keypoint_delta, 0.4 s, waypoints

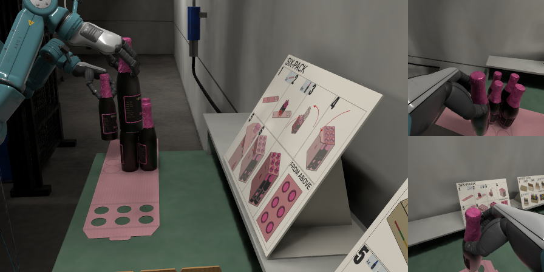R -178 158 932, 37 75 55, 83 0 -56, 34, tips 14 21 124, 21 68 125, 4 72 125. L -326 312 1307, 44 74 -50, -75 1 -66, 33, tips 16 -23 124, 21 -70 125, 4 -73 125. Base. Camera 540, 0 33 94, 100 -2 0

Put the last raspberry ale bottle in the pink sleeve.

R499498499512500493488500509t503528491i499483495m501488496 L485536466510499509487500490t504472491i499518495m500509497
